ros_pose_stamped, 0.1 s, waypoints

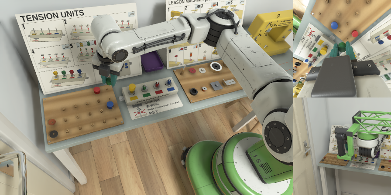R 648 -419 98, 0 0 -100, 83 -55 0, 25. Base. Camera 722 42 704, -26 -49 -83, -95 30 12
pose: {position: {x: 0.6480, y: -0.4195, z: 0.0981}, orientation: {x: -0.881, y: -0.473, z: -0.001, w: 0.000}}
gripper: {position: 0.0251}
base: {forward: 0.0000, left: 0.0000, turn_left: 0.000}

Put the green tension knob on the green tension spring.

pose: {position: {x: 0.5943, y: -0.4122, z: 0.0998}, orientation: {x: -0.658, y: -0.753, z: -0.001, w: 0.000}}
gripper: {position: 0.0182}
base: {forward: -0.0001, left: 0.0001, turn_left: 0.000}
